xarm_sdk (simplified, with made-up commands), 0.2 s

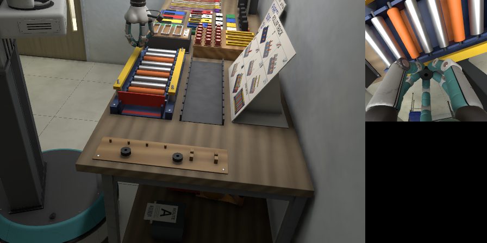R 430 34 923, 0 -1 -100, -99 12 0, 23, tips 0 -19 145, 18 -6 146, 12 16 146, -11 16 145, -19 -6 146. Base. Camera 221 -1242 1425, 26 78 -56, 96 -27 6
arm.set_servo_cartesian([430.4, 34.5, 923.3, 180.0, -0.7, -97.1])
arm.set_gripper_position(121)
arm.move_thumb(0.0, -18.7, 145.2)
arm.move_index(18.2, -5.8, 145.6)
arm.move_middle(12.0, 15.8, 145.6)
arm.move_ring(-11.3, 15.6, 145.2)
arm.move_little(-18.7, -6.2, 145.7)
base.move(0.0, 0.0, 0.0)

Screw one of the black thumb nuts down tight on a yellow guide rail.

arm.set_servo_cartesian([438.9, 81.3, 921.5, 179.7, -0.1, -90.1])
arm.set_gripper_position(42)
arm.move_thumb(0.0, -4.7, 137.6)
arm.move_index(-2.8, -1.5, 133.5)
arm.move_middle(-3.0, -1.2, 132.6)
arm.move_ring(0.5, -1.1, 133.2)
arm.move_little(1.5, 3.4, 132.7)
base.move(0.1, 0.2, 0.0)
